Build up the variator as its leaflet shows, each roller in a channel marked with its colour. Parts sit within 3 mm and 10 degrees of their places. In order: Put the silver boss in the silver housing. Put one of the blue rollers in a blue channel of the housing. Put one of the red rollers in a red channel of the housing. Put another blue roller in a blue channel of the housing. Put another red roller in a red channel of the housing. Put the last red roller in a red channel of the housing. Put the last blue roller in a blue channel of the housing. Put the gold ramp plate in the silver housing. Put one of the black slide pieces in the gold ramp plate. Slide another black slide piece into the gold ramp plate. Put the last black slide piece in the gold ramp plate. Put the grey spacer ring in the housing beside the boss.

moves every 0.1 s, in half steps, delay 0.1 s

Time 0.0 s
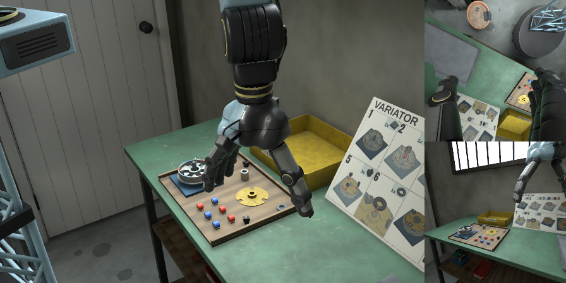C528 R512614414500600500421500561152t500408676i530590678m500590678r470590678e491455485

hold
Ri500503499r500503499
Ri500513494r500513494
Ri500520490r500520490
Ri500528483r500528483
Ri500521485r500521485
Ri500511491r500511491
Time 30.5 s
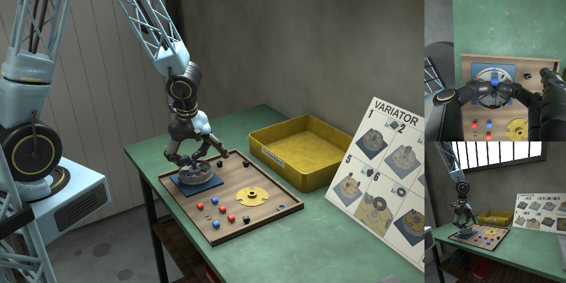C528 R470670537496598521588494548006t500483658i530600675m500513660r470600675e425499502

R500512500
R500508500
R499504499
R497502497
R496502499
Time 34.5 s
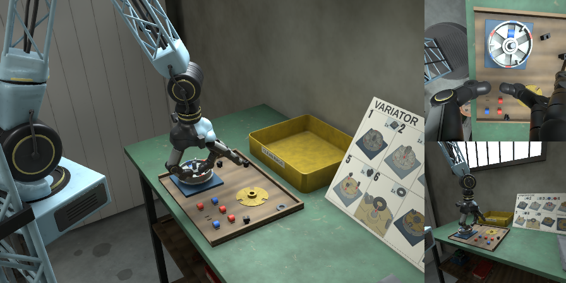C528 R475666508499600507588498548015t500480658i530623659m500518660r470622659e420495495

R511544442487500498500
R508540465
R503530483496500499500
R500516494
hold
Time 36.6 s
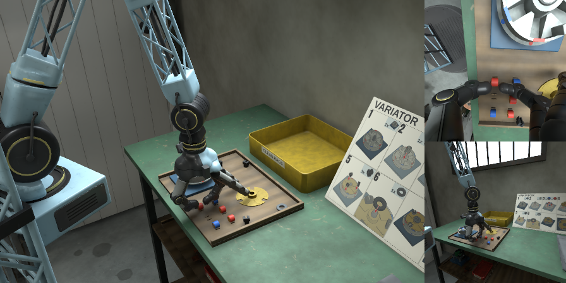C528 R477682496500600500588500547010t500482658i530624657m500516660r470624657e438504499

Rt500504500m500495500
Rt500500499i500499501m500498499
Rt500501498i500496504m500496497r500497502
Ri500494505r500495504
Rt500504498i500492506m500495497r500493506
Ri500492506m500494498r500492506
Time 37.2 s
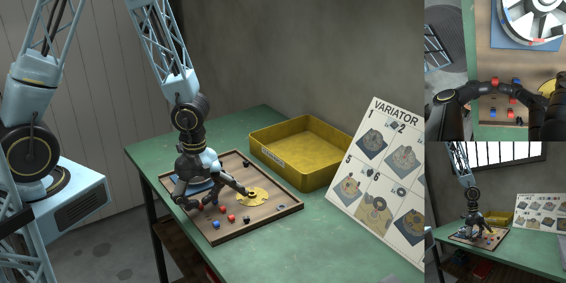C528 R477682496500600500588500547007t500483658i530623659m500513660r470622659e438504499

Rt500505498i500492506r500492506
Ri500492505m500492497r500492506
Ri500492505r500492505
R500496500i500492505r500492505
R501474501500502500500t500505497i500492505r500492505
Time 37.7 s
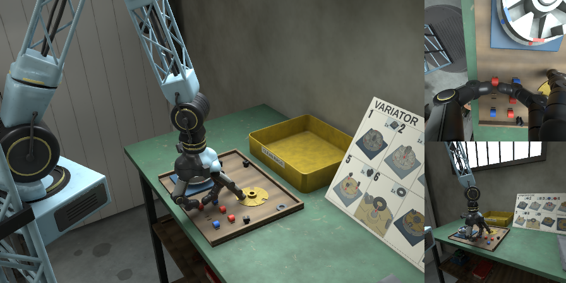C528 R477682496500600500588500547007t500483658i530608669m500513660r470610669e438504499

R501450507501508501500i500492505r500492504
R498436530503526503500i500492504r500494503
R498434552506546506500
R498444572510562507500i500496502r500495502
R498460583514572506500e456490512
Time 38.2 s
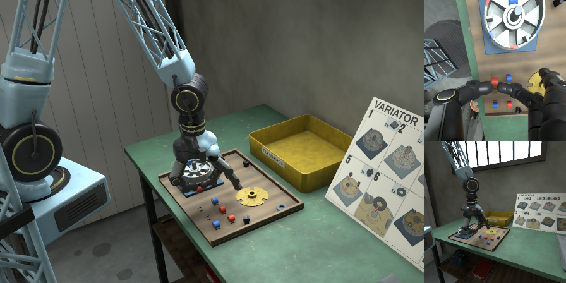C528 R477669502498600503595501530006t500483658i530597675m500513660r470599674e424498499

R497478592516576504500
R497490598517576503500
R496504590516568502500
R495516583513556499500
R496524565510538499500
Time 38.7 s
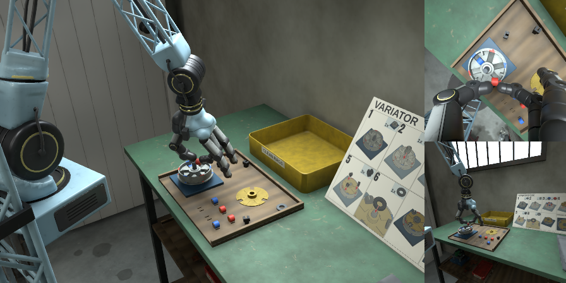C528 R476664526501599517593505464006t500483658i530595676m500513660r470595676e416497504

R498526538507520499500
R501520516
hold
hold
R499500499
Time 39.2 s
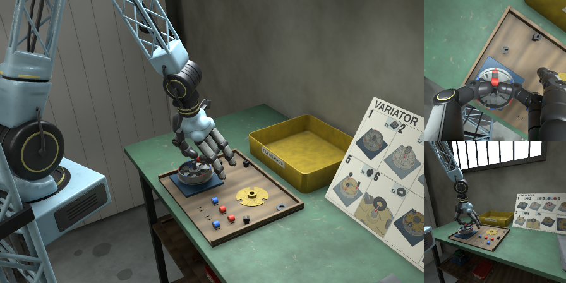C528 R476669536506598521585506448006t500483658i530595676m500513660r470595676e419499509

hold
hold
R500502500
R499508501
R499514501
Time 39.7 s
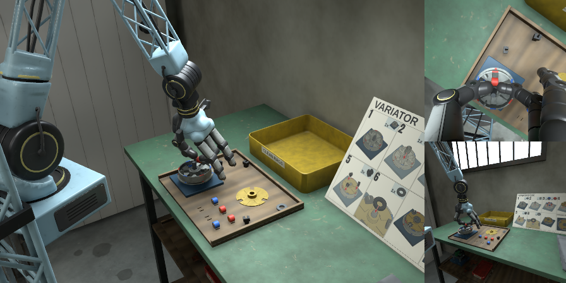C528 R475669536506598521585506448006t500483658i530595676m500513660r470595676e419499508

R499516501499502499500
R500514500
R499510501500500500500
R500506500
R501504499i500499500m500494496
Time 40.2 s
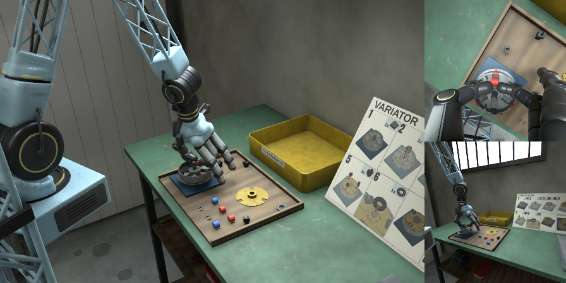C528 R475673536506598521585506448007t500483658i530595676m500513660r470595676e422501510

R503504497t500505498m500492496
R506502497m500492495
hold
R501502499t500504498m500493496
Rm500494496
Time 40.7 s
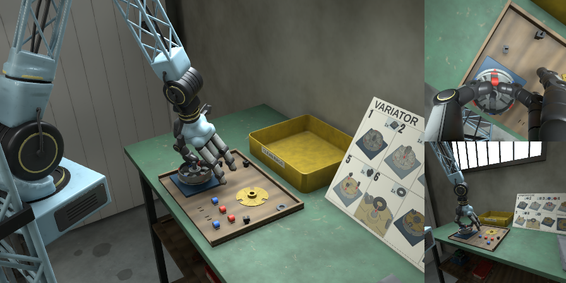C528 R476673536506598521585506448007t500484658i530594676m500513660r470595676e423501510

R500502500t500503499i500502499m500495497r500501499
R499502501t500504498m500494496
Rm500493496r500501500
R499500501i500500501r500500501
Ri500499500r500499501
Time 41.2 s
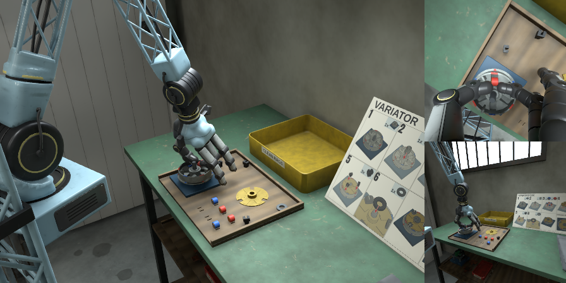C528 R476673536506598521585506448007t500483658i530596676m500513660r470596675e423501510

R499500501
Ri500499500
hold
hold
Rt500502499m500496498
Rt500499500m500499500
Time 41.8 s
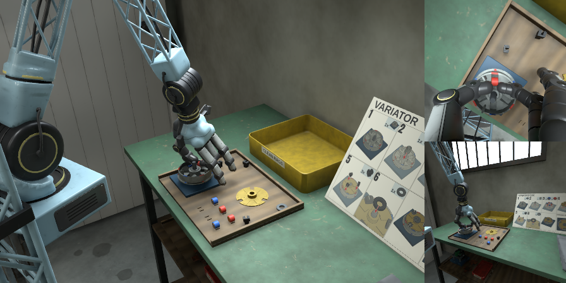C528 R475673536506598521585506448007t500483658i530595676m500513660r470595676e423501510

Rm500501500
hold
Rt500498500m500502500
Rt500497500i500502499m500503500r500502499
Rt500496500m500503500
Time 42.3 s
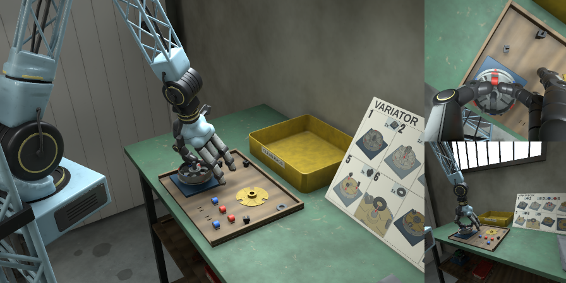C528 R475673536506598521585506448009t500483658i530595676m500515660r470595676e423501510

Rt500496501
Rt500496501
hold
R499502501
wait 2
Rt500498502
hold
R501488499
R503466492t500498502
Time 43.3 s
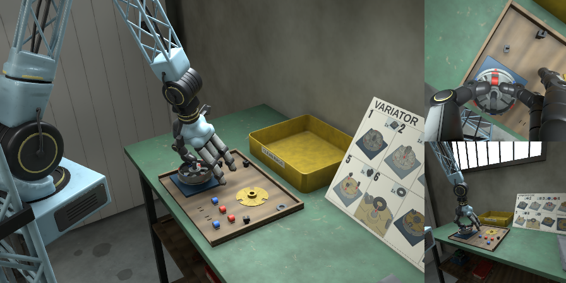C528 R475673536506598521585506448014t500479657i530596675m500517660r470597675e423501510

R508452465497488500500t500500501i500505497r500505497
R515452427493470501500t500502500i500515492r500515492
R524466396490454501500t500501499i500520488m500502500r500520488
R528480383487442501500r500518488
R530492379486432500500i500512491m500501500r500513490
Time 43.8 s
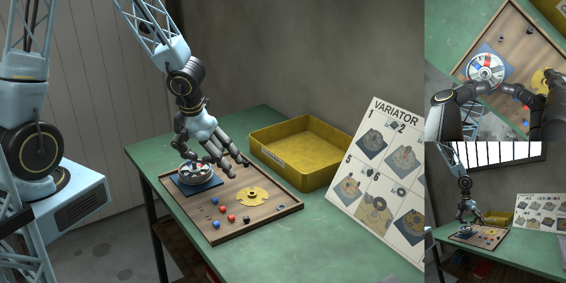C528 R478663522502598518594504465015t500479659i530609668m500517660r470610668e417496501

R528502377484428498500i500509493r500508493
R526514377483430497500i500507494r500505496
R524524382484434496500
R521534396489444494500r500502499
R517544414492458494500i500501499
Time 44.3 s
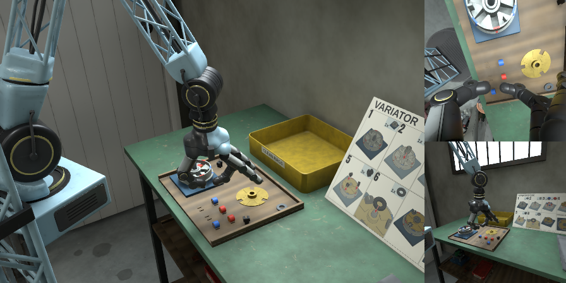C528 R485665490498600505596501527016t500479658i530623658m500519660r470624657e426497494

R512544441493474496500
R506540469496488499500r500501499
R502528487
R499512496499498499500
hold
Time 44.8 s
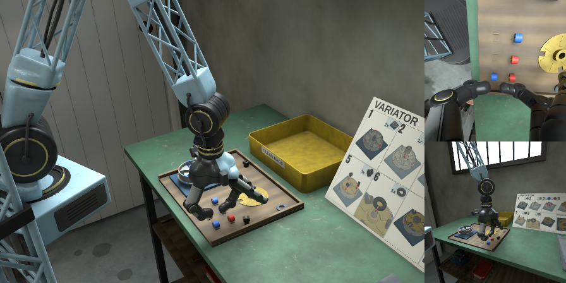C528 R488675476499600500588501547016t500479658i530624657m500519660r470623659e439502490

hold
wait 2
R500500500
hold
hold
R501516499500502500500
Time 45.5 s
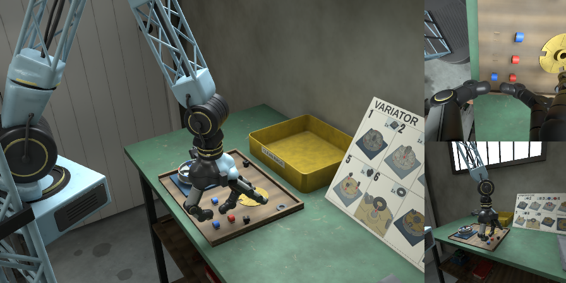C528 R488675476500600500588500548016t500479658i530624657m500519660r470623659e439502490

R501530496
R500532497e534518503
R499524499e525514503
R499514501
hold
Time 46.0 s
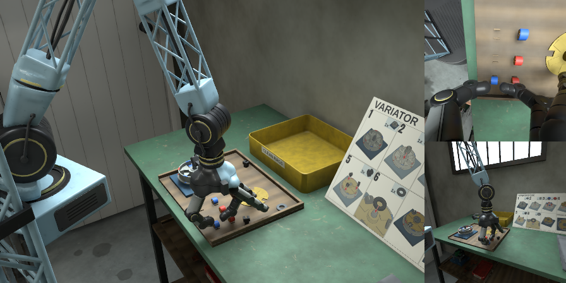C528 R488681476500600500588500547016t500479658i530624657m500519660r470623659e445505491

hold
Rt500502500m500498500
Rt500505500m500495500
Rm500495500
Rt500505500m500495500
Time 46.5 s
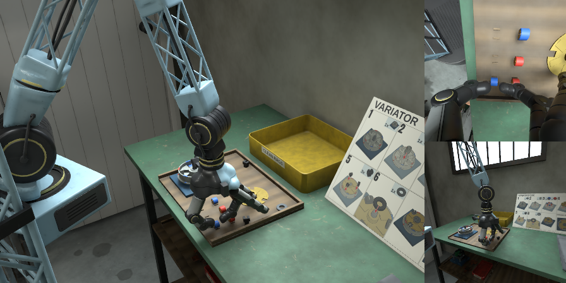C528 R488682476500600500588500547013t500481658i530624657m500517660r470623659e446506490

Rt500504500m500495500
Rt500500499m500498499
Rt500501498i500498502m500495497r500499500
Rt500502497i500496504r500497503
Rt500504498i500495505m500494497r500495504
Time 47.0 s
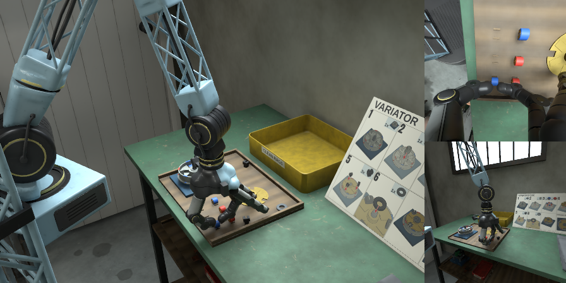C528 R488682476500600500588500547007t500483658i530624657m500513660r470622659e446506490

Ri500492506r500496503
Ri500492506r500494505
Rt500503499i500492506m500496499r500493505
Ri500492505m500496498r500495503
R500496500i500492505r500498501
